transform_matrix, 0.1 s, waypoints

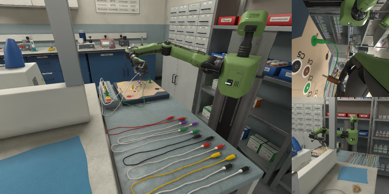R 445 -478 109, 72 45 -53, -48 87 9, 0, tips 18 37 106, 20 53 107, 6 45 63, -10 43 56. Base. Camera 1113 155 411, -67 -59 -45, -66 75 1
matrix: -0.499 -0.485 0.718 0.445 -0.195 0.871 0.452 -0.478 -0.844 0.085 -0.529 0.109; gripper: 0.000; thumb: 0.018 0.037 0.106; index: 0.020 0.053 0.107; middle: 0.006 0.045 0.063; ring: -0.010 0.043 0.056
base: 0.000 0.000 0.000

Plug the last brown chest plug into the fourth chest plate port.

matrix: -0.499 -0.486 0.717 0.446 -0.198 0.870 0.452 -0.478 -0.844 0.084 -0.530 0.109; thumb: 0.018 0.042 0.103; index: 0.020 0.048 0.105; middle: 0.006 0.044 0.064; ring: -0.010 0.042 0.056
